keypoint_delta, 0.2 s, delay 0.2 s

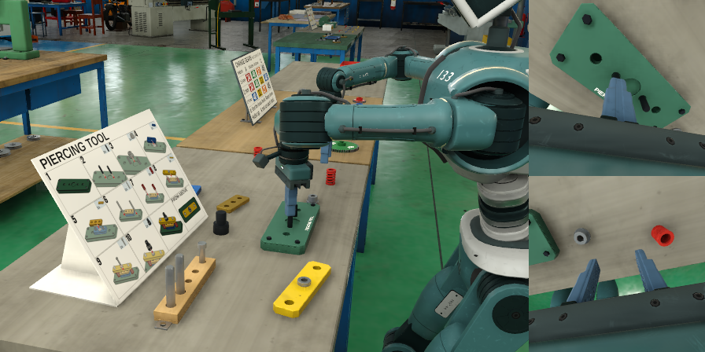R 181 461 1455, 0 100 0, 24 0 97, 50. L 73 510 1185, -1 100 1, -28 -1 96, 0. Base. Camera 574, 1 34 94, 100 -3 0

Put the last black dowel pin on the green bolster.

R478532467492501504510500498 L502487489501500499501500499 B500500500
